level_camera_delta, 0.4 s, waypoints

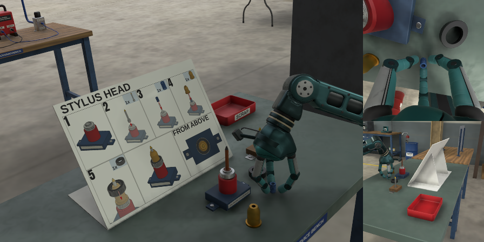R 180 567 792, 0 100 0, 87 0 50, 24, tips 0 -21 152, 18 10 153, -17 10 153. Camera 1448, -3 43 90, 100 8 0

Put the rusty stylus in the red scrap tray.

R495400500500500500501t500500500i499499499m501499499
